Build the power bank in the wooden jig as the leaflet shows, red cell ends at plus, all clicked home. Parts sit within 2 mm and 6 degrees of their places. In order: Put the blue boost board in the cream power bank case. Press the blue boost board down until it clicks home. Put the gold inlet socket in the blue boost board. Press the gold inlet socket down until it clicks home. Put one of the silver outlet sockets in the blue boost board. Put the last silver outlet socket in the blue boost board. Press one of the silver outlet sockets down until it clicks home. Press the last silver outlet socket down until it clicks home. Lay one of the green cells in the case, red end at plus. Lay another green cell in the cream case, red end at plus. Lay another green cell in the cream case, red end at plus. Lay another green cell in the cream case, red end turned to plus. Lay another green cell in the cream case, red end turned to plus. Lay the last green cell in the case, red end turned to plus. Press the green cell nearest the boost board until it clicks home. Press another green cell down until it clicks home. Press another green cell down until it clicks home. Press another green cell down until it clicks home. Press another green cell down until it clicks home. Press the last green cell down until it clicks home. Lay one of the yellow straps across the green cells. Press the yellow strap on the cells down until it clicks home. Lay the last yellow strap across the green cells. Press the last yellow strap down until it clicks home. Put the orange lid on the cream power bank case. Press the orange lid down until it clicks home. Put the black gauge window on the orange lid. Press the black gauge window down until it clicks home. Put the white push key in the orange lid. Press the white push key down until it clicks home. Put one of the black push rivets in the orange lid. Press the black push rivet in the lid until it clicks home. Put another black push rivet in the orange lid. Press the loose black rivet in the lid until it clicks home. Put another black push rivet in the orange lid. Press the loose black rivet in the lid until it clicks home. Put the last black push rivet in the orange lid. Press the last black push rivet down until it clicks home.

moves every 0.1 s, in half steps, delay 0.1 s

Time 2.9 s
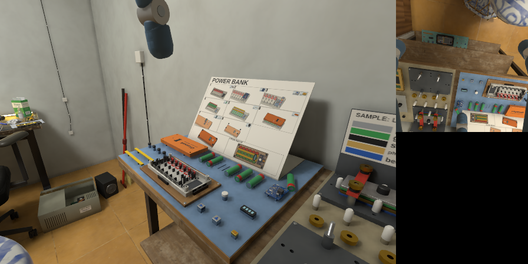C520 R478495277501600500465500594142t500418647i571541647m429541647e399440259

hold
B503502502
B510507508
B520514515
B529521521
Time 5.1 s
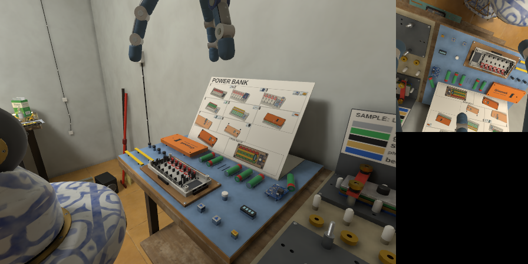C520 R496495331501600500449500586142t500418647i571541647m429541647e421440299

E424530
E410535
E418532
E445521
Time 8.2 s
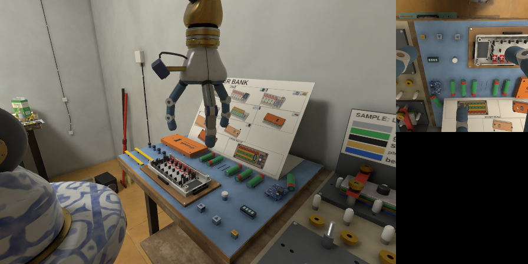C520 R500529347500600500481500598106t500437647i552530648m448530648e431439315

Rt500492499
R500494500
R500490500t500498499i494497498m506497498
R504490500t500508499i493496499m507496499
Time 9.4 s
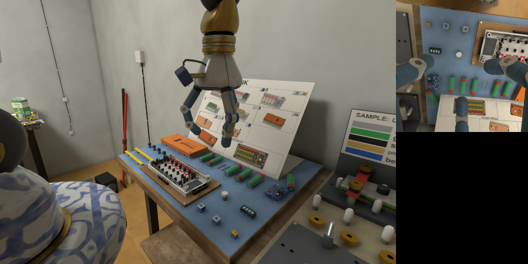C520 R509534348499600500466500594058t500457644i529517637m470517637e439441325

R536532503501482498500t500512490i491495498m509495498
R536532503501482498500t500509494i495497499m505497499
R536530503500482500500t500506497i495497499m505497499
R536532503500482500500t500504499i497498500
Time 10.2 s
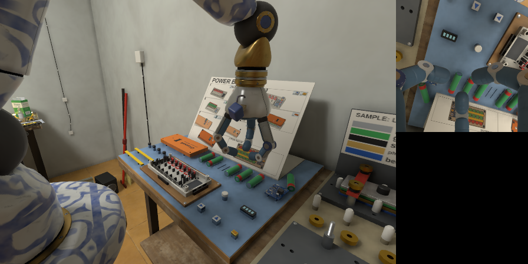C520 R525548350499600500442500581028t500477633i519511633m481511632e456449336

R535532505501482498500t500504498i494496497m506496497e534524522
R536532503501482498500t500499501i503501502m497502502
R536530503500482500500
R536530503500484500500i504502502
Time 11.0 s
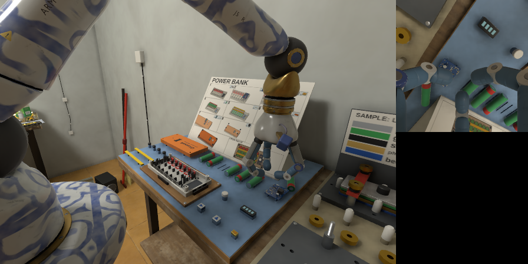C520 R540561351499600499423500564026t500479632i518510632m482511633e471460341

R522522501501490498500
R517518501501492498500
R513514501500494500500
R508512501500496500500
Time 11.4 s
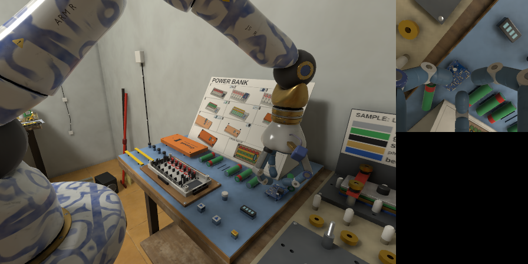C520 R544565351499600499418500558026t500479632i518510632m482511633e475463342

R504508500
R502504501
R500502500
hold
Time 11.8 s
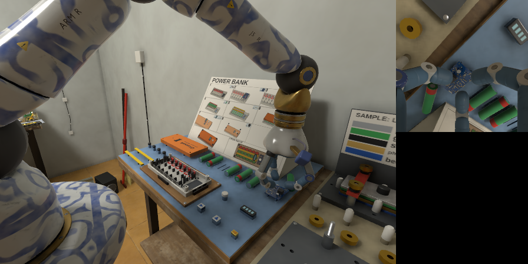C520 R546567352499600499417500556026t500479632i518510632m482511633e476464342

hold
R500492500
R500484500t500497500i502502500m498501500
R498468490t500492500i507504500m493504500
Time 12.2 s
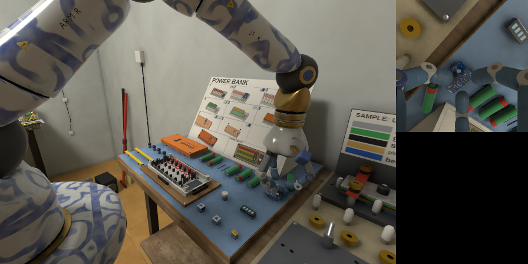C520 R545566352499600499417500556026t500478632i518510632m482511633e476464342

R496454481t500488503i512507504m488507504
R493442471t500489504m489506504
R491436465
R492444468501500498500
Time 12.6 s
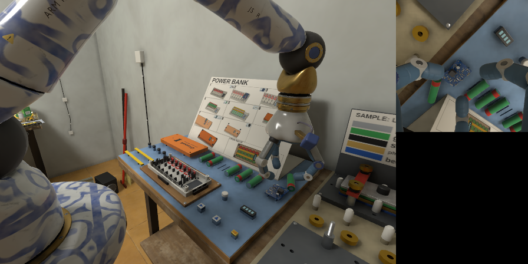C520 R544554346500600499417500556052t500466636i529517636m471517636e471458337

R494458475
R497478488e490492498
hold
hold
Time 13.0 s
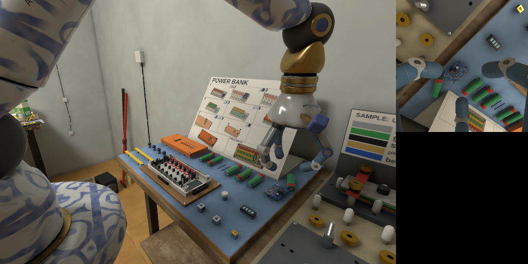C520 R543548343500600500417500556054t500465636i530517636m470518637e468455335

hold
R500492500
R501484498
R504468491
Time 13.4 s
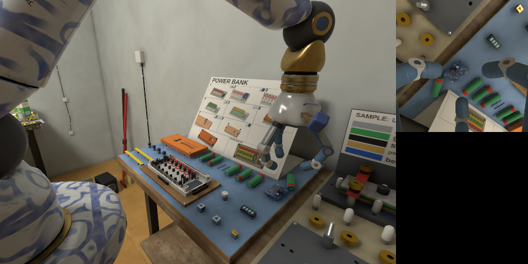C520 R543547343500600500417500556054t500465636i530517636m470518637e468455335

R507450484
R511436476
R512432473502500501500
R511442474
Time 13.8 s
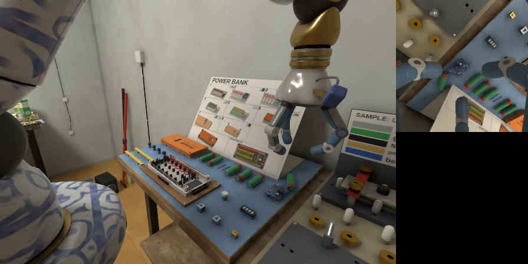C520 R545534338500600500417500556054t500465636i530517636m470518637e466453332

R509456480
R505476489
hold
hold
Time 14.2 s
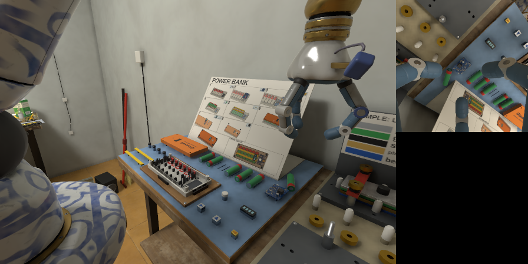C520 R547528335500600500417500556054t500465636i530517636m470518637e466453330

hold
R500494500
R501492503t500502499i498499497m502499497
R500502509500512500500t500509496i493496496m507496496
R503520519499526502500t500512497i490494497m510494497
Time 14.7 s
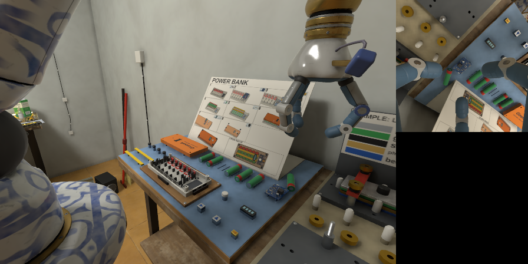C520 R547527336500600500418500557051t500466636i529517635m471517635e466453331

R505550528500542500500i491495498m510494498
R506574536498554499500t500505499i495497499m505497499e516522538
R504586539498560499500i496498500m504498500e519528546
R507588543501562498500t500503499i499500499m501500499e520532544
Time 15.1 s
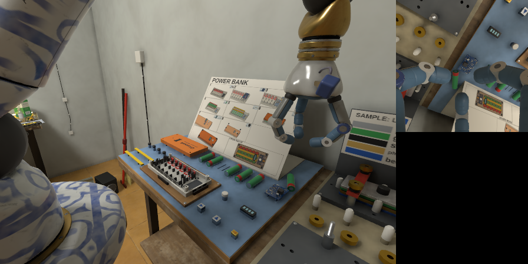C520 R548540342500600500442500581030t500477633i520512633m480511633e470457338

R506588540501562498500t500506498i495497497m505497497
R506586540500560500500t500501500i499499500m501499500
R504582539498556499500t500503498i493496497m507496497
R505572533499548497500t500498501i501501501m499501501
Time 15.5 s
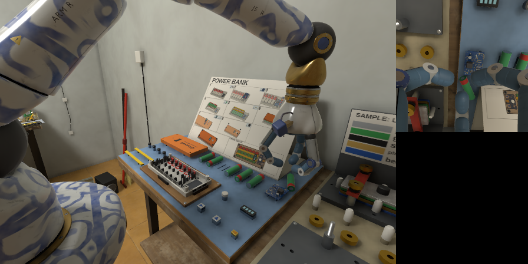C520 R549559351500600500483500599023t500481632i517510631m483510631e475466347

R503554523501534498500i502501501
R501538512503520499500m497502502
R500520504500510500500
R499506502500502500500
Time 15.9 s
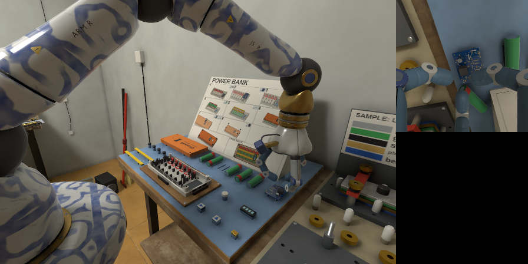C520 R550570355500600500506500600025t500479632i518510632m483510632e477471350

hold
hold
R500508500
R500518500
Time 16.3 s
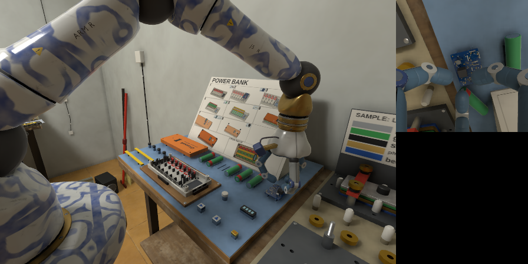C520 R550570355500600500506500600025t500479632i518511632m482510633e478471350

R500522500
R500518500
R498510499
R498504499
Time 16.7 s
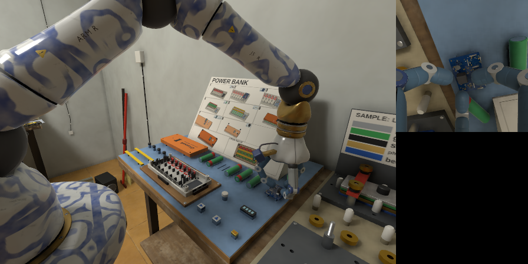C520 R550574356500600500506500600025t500479632i518511632m482510633e479472351

hold
Rt500504500i498499500m502499500
Rt500506500i496498500m504497500
hold
Rt500504500i496498500m504497500
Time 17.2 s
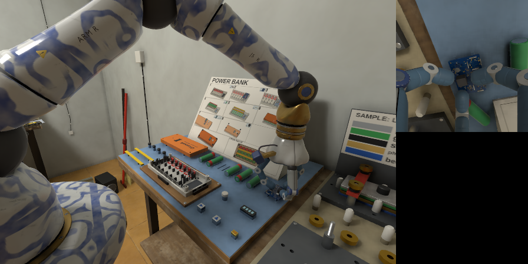C520 R550575356500600500506500600019t500483632i516509632m484509633e479472351

Rt500504500i496498500m504498500
Ri496498500m504498500
Rt500504500i496497500m505498500
Rt500499500i496497500m501500500
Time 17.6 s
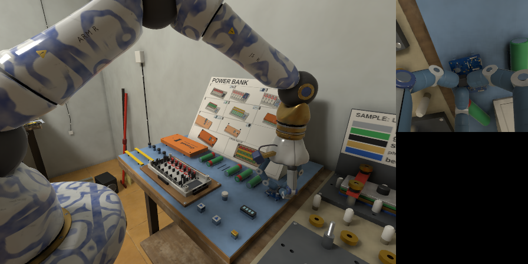C520 R550574356500600500506500600010t500488633i512507632m488507633e479472351

Rt500499500i499499500
Rt500502498i498498498m504498497
Ri497499497
R500500500
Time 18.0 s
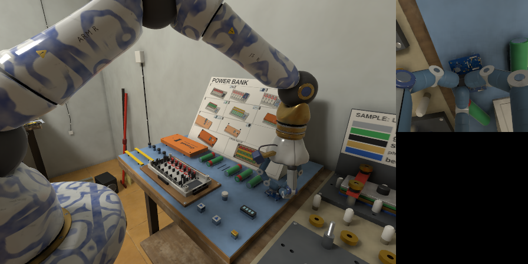C520 R550574356500600500506500600010t500487632i511506633m489507633e479472351

Rm504497497
hold
hold
R500494500
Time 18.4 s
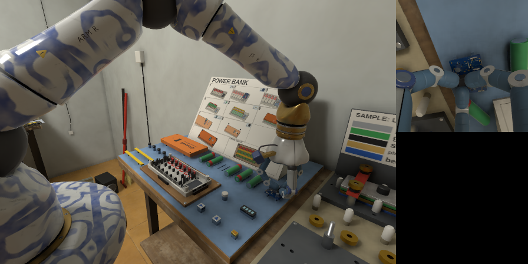C520 R550574356500600500506500600010t500487633i511506632m489507633e479472351

R500486500
R497468501500504500500
R493452501500512500500e479480502
R477456503502538501500e470478509
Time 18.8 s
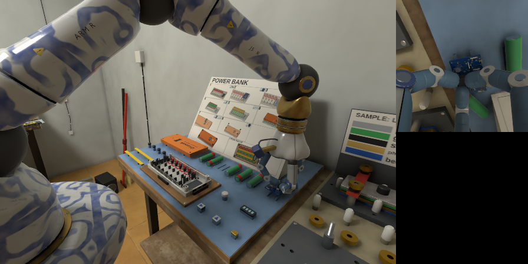C520 R549568356501600500510500600010t500487633i511506632m489507633e476469351

R460472506503566503500e466476513
R448486508504582506500e464480517
R444496508503590508500t500503498i497498498m505497496
R442500507502594510500t500504498m506497496
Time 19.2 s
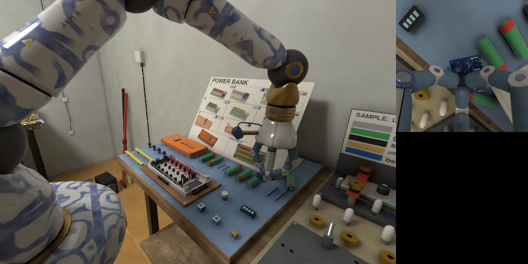C520 R540564357498600503555498584010t500487633i511506632m488507633e470466353

R443500510502594510500
R441500509500594511500
R444500508499592513500e462492520
R444500508499592513500i496498497e462494522
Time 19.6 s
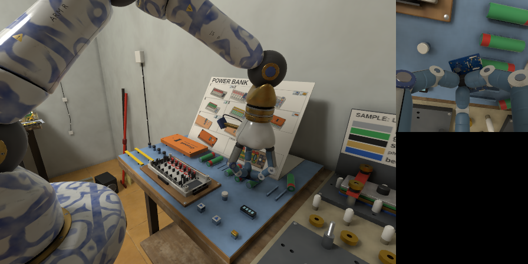C520 R526565359494600507598504520009t500488633i511506633m489507633e459462357

R441500509499594513500e461492520
R441500509498594514500e460492515
R442500507497592516500e462496516
R444500508495592517500
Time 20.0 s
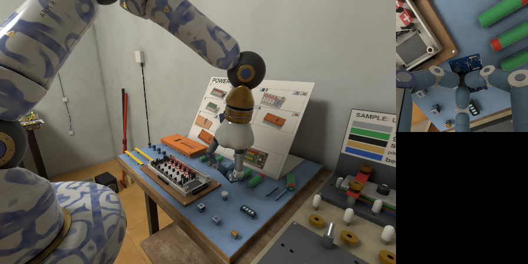C520 R515565361491599511591513460009t500488633i511506633m489507633e453460360

R443498510495592517500
R443500510495592517500
R444500508494590519500e460500517
R447502507494584519500e461506520
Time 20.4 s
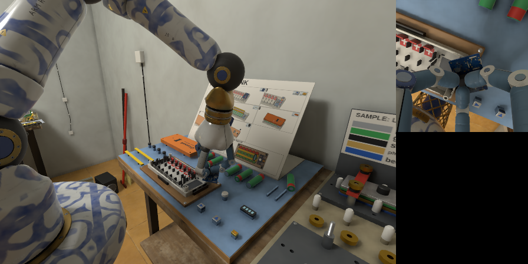C520 R503565363488598515543519412009t500488633i511506633m489507633e444459363

R454504506493576516500
R468514503494552513500
R484522502497528507500
R495518502498510504500t500503498i497499498m505496496
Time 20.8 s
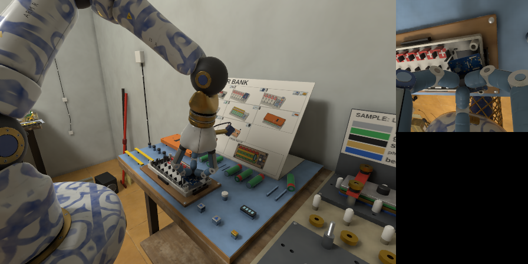C520 R494568365485597518494517402009t500488633i511506633m489507633e437461367

R498506499i497499499m504496497
R498500499500500500500
hold
R500500500
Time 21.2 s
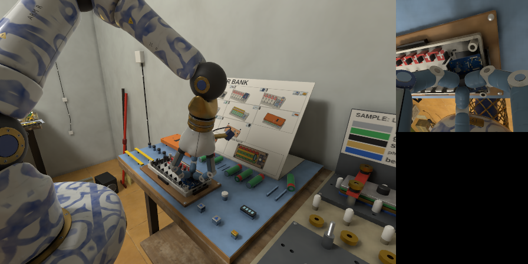C520 R494568365485597518493517402009t500488633i511506633m489507633e437461368

R501504503501502503500
R502508505503506503500i497499498
R503510503m505497496
R500510500502502501500
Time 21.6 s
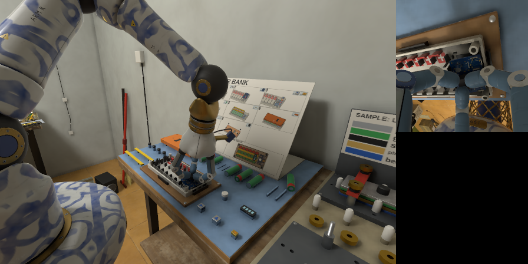C520 R494570365484597519490518402009t500488633i511507633m488507633e439462368

R498510499i497498498
R500508500
R500504500
hold
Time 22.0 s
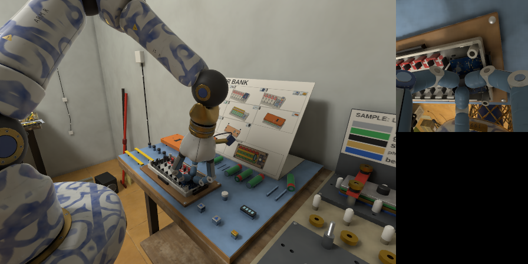C520 R494572365484597520490518402009t500487633i511507633m489507633e440463369

hold
Rt500502499i498499499m503498498
Rt500501500i499500500m501500500
Rt500499500i501500500m499500500
Rt500498500i502501500m498501500
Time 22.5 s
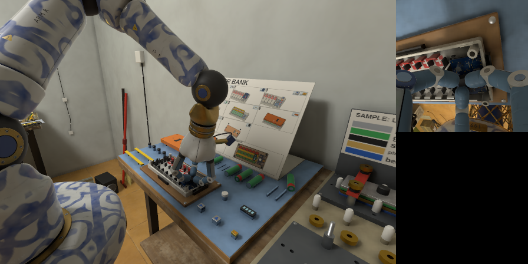C520 R494572365484597520490518402010t500487633i511507633m489507633e440463369

Rt500497500
Ri502501500
hold
hold
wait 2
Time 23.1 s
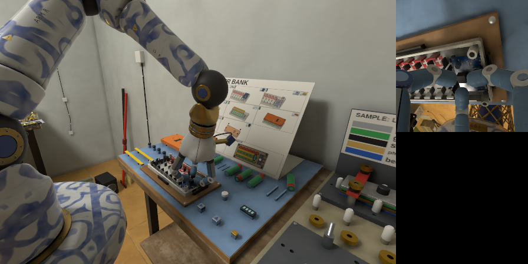C520 R494572365484597520490518402015t500485633i513508633m487508633e440463369

R500488500
R501476498t500498500i502501500m498501500
R500472496496500498500t500492500i507504500m493504500
R500476491491500496500t500498500i502501500m498501500
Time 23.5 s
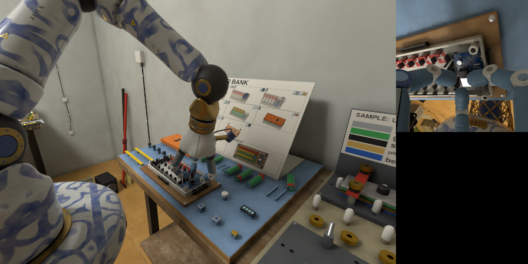C520 R494568365484597519490518402019t500482633i515509633m485509633e438461367

R497482481481498494500t500495500i505503500m495503500
R495490472472498490500t500492500i508504500m492505500
R496496470468498488500t500486501i513507502m487507502e449522532
R496498470469498486500t500486506i516509509m485509509e451530537
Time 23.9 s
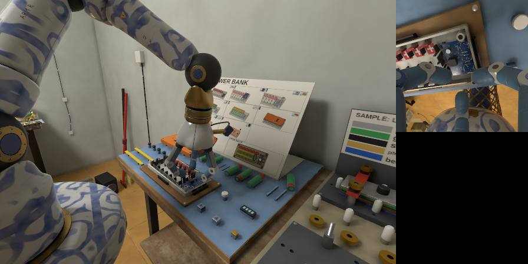C520 R493565359491600501491501400038t500473633i523513633m477513633e429462370

R497500472473500488500t500482513i516509513m484509513e458528531
R496500479477500492500i511507511
R499504487485498495500
R500508491491498496500
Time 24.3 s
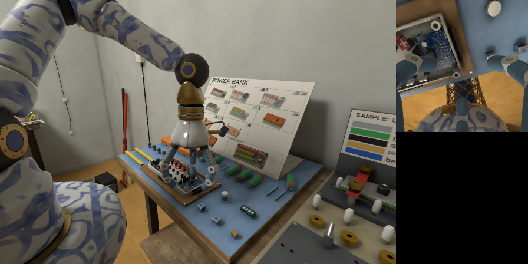C520 R493565354498599485492485402074t500455646i539523646m461522646e422467376

R499512493495500498500
R499516497
R500518500
R500520500
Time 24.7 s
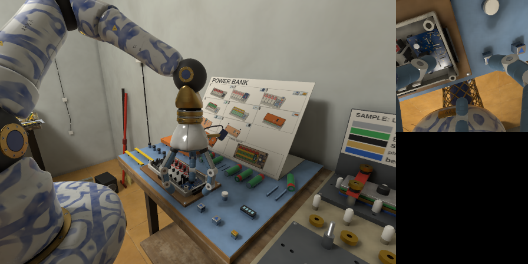C520 R493567353499599483491483402073t500456646i539523647m461523646e422469377

hold
R499516497t500496502
Rt500495503
hold
